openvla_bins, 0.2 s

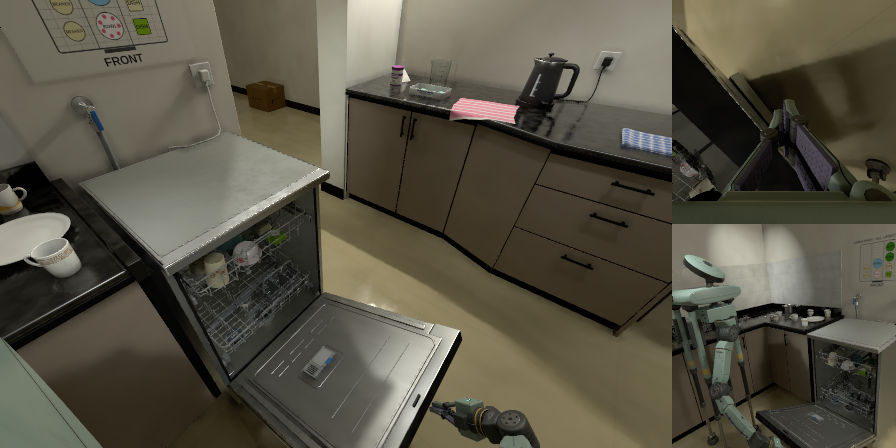R 310 555 876, -45 29 84, 8 96 -28, 0. Base. Head 32 39. Camera 1343, 0 -78 -63

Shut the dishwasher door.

112 104 124 131 131 132 0 128 128 128 128 128
